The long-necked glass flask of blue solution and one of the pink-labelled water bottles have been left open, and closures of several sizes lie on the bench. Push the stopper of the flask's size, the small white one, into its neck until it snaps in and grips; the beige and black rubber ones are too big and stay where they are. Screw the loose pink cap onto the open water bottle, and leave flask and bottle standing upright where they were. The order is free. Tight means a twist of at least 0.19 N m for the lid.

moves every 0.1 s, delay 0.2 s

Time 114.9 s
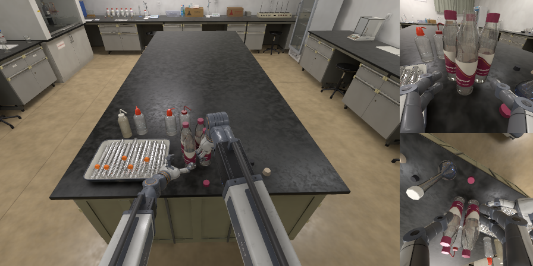C539 R504653398493593535416514447046t500468645i512531647m488531647e515599352 L472681413539531587591500459087t500553646i512448647m488448647e449653337

R496528498500482494500
R499533499497482494500
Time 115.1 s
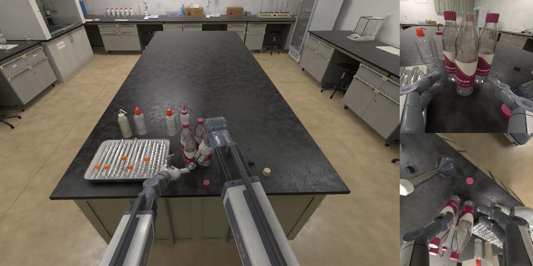C539 R502658397492593535425517436046t500468645i512531647m488531647e514603351 L472681413539531587591500459087t500553646i512448647m488448647e450653336

R501539501495483493500
R503543503493484493500
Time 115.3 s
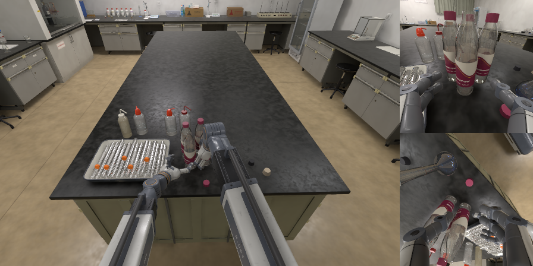C539 R502664397491594534435520427046t500468645i512531647m488531647e513607351 L472681413539531587591500459087t500553646i512448647m488448647e450653336

R503547505490486493500
R504549509488489493500
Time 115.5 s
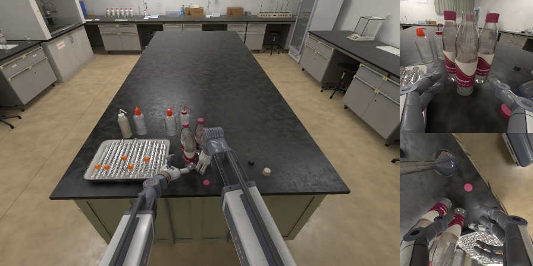C539 R502673397492596528446520418046t500468645i512531647m488531647e513613354 L472681413539531587591500459087t500553646i512448647m488448647e450653336

R504546512486494494500
R503539512486498496500
